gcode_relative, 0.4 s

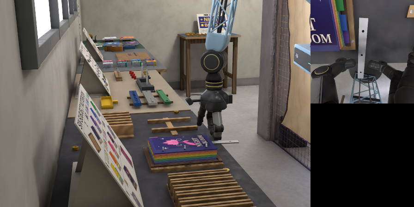R 505 181 28, -1 0 -100, 18 -98 0, 31, tips 0 -28 158, 30 125 157, 0 26 160, -30 125 157. Camera 561 1594 526, 11 -96 -26, -99 -10 -2

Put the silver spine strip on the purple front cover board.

G91 G1 X6.2 Y1.1 Z-1.3 A0.0 B0.0 C0.0 S30.9
